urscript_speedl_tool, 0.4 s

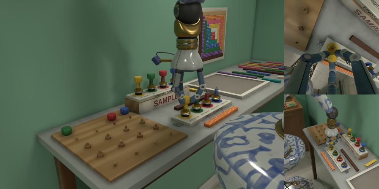R 122 243 676, 0 100 -1, 73 1 68, 20, tips 0 -17 146, 17 8 147, -14 10 146. Base. Camera 314, -1 32 95, 100 4 0

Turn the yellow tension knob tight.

speedl(in_tool([0.002, 0.001, -0.007, -0.04, 0.00, 0.00]), a=5)
rq_move(212)
set_thumb([-0.001, -0.041, 0.019])
set_index([0.058, 0.023, 0.030])
set_middle([-0.040, 0.033, 0.025])
set_base([0.000, 0.000, 0.000])
